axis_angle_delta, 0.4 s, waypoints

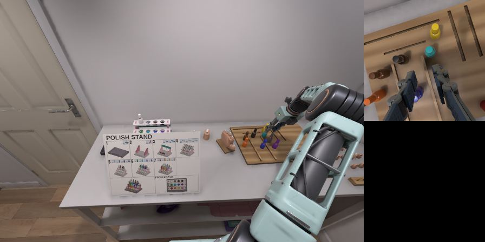R 602 -410 131, 31 2 -95, 1 -100 -1, 31. Base. Head -2 40. Camera 5 132 713, 76 -3 -65, -3 -100 0

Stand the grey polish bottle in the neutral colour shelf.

position: -0.3 -2.8 -1.4; rotation: -0.08 -0.53 0.85 0.4
base: 0.0 0.0 0.0
